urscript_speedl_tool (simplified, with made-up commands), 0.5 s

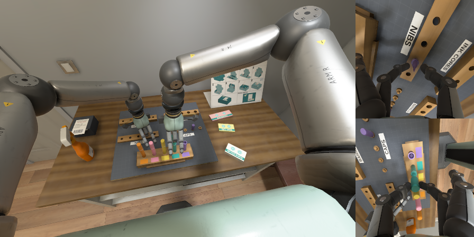R -16 501 305, 0 100 -6, 13 -6 -99, 12, tips 0 -15 144, 23 78 145, 0 15 146, -23 83 144. L -195 646 419, 3 100 -5, -50 6 86, 22, tips 0 21 145, 23 -102 129, 0 -18 147, -23 -102 129. Base. Camera 713, 0 78 63, 100 0 0

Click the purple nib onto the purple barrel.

right: speedl(in_tool([0.001, -0.002, 0.053, 0.00, 0.00, 0.00]), a=5)
right: rq_move(255)
right: set_thumb([0.000, 0.000, 0.000])
right: set_index([0.000, 0.000, 0.000])
right: set_middle([0.000, 0.000, 0.000])
right: set_ring([0.000, 0.000, 0.000])
left: speedl(in_tool([0.001, 0.001, 0.016, 0.00, 0.00, 0.00]), a=5)
left: rq_move(255)
left: set_thumb([0.000, -0.014, 0.000])
left: set_index([0.000, 0.000, 0.000])
left: set_middle([0.000, 0.019, 0.000])
left: set_ring([0.000, 0.000, 0.000])
set_base([0.000, 0.000, 0.000])
